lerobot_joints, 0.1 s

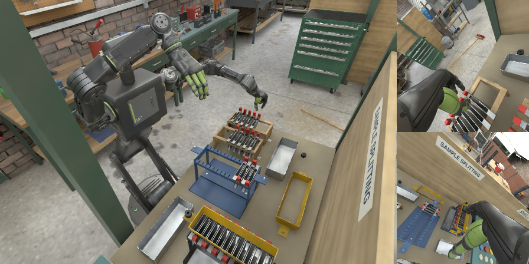R joints 143 11 -89 74 -76 98 -116, 427 9 624, 0 0 -100, 100 0 0, 96, tips 15 -12 123, 21 106 124, 4 106 125, -13 107 122, -28 104 102. L joints 58 80 -56 96 48 -87 83, 450 565 230, 0 0 -100, -38 -92 0, 14, tips 15 -27 124, 15 -67 125, 7 -43 74, -10 -41 66, -21 -39 59. Torso joints 454. Base. Camera 892 -489 1024, -50 55 -67, 77 64 -5
{"right_j1.pos": 142.6, "right_j2.pos": 11.0, "right_j3.pos": -89.2, "right_j4.pos": 73.7, "right_j5.pos": -76.2, "right_j6.pos": 97.8, "right_j7.pos": -116.2, "right_grip.pos": 100, "right_thumb_x.pos": 15.0, "right_thumb_y.pos": -12.0, "right_thumb_z.pos": 123.1, "right_index_x.pos": 21.1, "right_index_y.pos": 105.6, "right_index_z.pos": 124.2, "right_middle_x.pos": 4.0, "right_middle_y.pos": 106.3, "right_middle_z.pos": 125.3, "right_ring_x.pos": -12.5, "right_ring_y.pos": 106.7, "right_ring_z.pos": 121.6, "right_little_x.pos": -28.1, "right_little_y.pos": 104.4, "right_little_z.pos": 102.2, "left_j1.pos": 57.7, "left_j2.pos": 79.8, "left_j3.pos": -56.4, "left_j4.pos": 96.5, "left_j5.pos": 48.2, "left_j6.pos": -87.4, "left_j7.pos": 82.6, "left_grip.pos": 14, "left_thumb_x.pos": 15.3, "left_thumb_y.pos": -26.6, "left_thumb_z.pos": 124.2, "left_index_x.pos": 15.4, "left_index_y.pos": -67.4, "left_index_z.pos": 125.4, "left_middle_x.pos": 6.5, "left_middle_y.pos": -43.4, "left_middle_z.pos": 74.0, "left_ring_x.pos": -9.6, "left_ring_y.pos": -40.6, "left_ring_z.pos": 65.7, "left_little_x.pos": -21.1, "left_little_y.pos": -39.0, "left_little_z.pos": 59.5, "t1.pos": 454.3, "forward.pos": 0.0, "left.pos": 0.0, "turn_left.pos": 0.0}

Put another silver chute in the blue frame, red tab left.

{"right_j1.pos": 142.7, "right_j2.pos": 10.9, "right_j3.pos": -89.2, "right_j4.pos": 73.3, "right_j5.pos": -76.2, "right_j6.pos": 97.9, "right_j7.pos": -116.4, "right_grip.pos": 100, "right_thumb_x.pos": 14.9, "right_thumb_y.pos": -12.0, "right_thumb_z.pos": 123.1, "right_index_x.pos": 21.1, "right_index_y.pos": 105.6, "right_index_z.pos": 124.3, "right_middle_x.pos": 3.9, "right_middle_y.pos": 106.3, "right_middle_z.pos": 125.3, "right_ring_x.pos": -12.6, "right_ring_y.pos": 106.7, "right_ring_z.pos": 121.6, "right_little_x.pos": -28.2, "right_little_y.pos": 104.3, "right_little_z.pos": 102.2, "left_j1.pos": 62.2, "left_j2.pos": 78.6, "left_j3.pos": -61.2, "left_j4.pos": 89.8, "left_j5.pos": 47.8, "left_j6.pos": -92.0, "left_j7.pos": 90.2, "left_grip.pos": 14, "left_thumb_x.pos": 15.3, "left_thumb_y.pos": -26.1, "left_thumb_z.pos": 124.9, "left_index_x.pos": 15.3, "left_index_y.pos": -67.0, "left_index_z.pos": 125.3, "left_middle_x.pos": 6.1, "left_middle_y.pos": -44.0, "left_middle_z.pos": 74.6, "left_ring_x.pos": -9.7, "left_ring_y.pos": -40.6, "left_ring_z.pos": 65.8, "left_little_x.pos": -20.8, "left_little_y.pos": -39.0, "left_little_z.pos": 59.5, "t1.pos": 452.8, "forward.pos": 0.1, "left.pos": -0.2, "turn_left.pos": 0.0}
